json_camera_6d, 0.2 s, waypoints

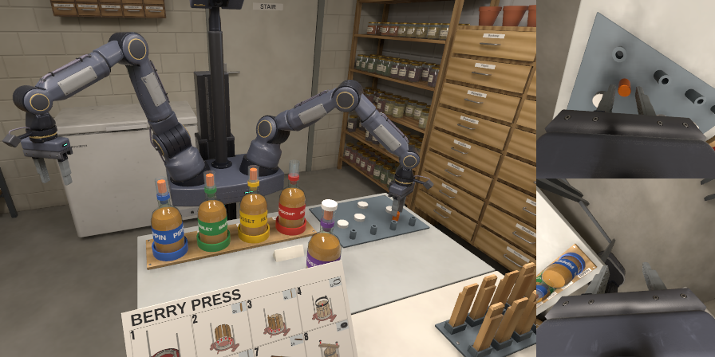R -601 1 929, -2 90 44, -99 -9 14, 60. L 501 126 1270, -2 90 44, -72 29 -63, 36. Base. Camera 1447, 2 -90 -43
{"right": {"position": [-0.601, 0.001, 0.929], "rotation": [-0.165, 0.430, -0.888, -0.986, -0.087, 0.141], "gripper": 0.060}, "left": {"position": [0.501, 0.126, 1.270], "rotation": [0.689, 0.327, -0.647, -0.724, 0.288, -0.626], "gripper": 0.036}, "base": [0.000, 0.000, 0.000]}

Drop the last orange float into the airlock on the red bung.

{"right": {"position": [-0.601, 0.001, 0.929], "rotation": [-0.165, 0.430, -0.888, -0.986, -0.087, 0.141], "gripper": 0.060}, "left": {"position": [0.500, 0.125, 1.269], "rotation": [0.689, 0.326, -0.647, -0.725, 0.288, -0.626], "gripper": 0.020}, "base": [0.000, 0.000, 0.000]}
